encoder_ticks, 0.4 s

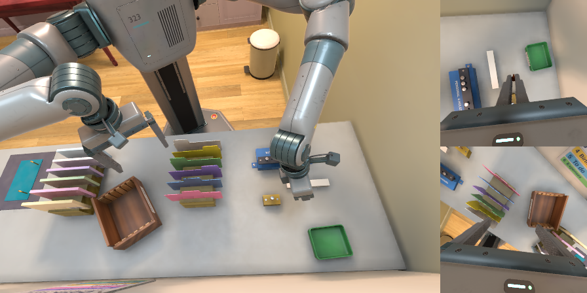R joints 107 51 -91 127 -74 93 -104, 468 -233 275, 0 0 -100, 0 -100 0, 128. L joints 103 13 -124 76 88 -64 127, 773 123 111, 31 19 -93, 85 -50 18, 9. Torso joints 705. Base. Camera 823 -132 789, -44 16 -88, 51 85 -10
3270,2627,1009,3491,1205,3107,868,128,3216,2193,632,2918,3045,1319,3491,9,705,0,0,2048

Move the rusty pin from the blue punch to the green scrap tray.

3269,2628,1009,3492,1205,3107,868,128,3112,2070,624,2642,2889,1349,3465,0,706,0,0,2048
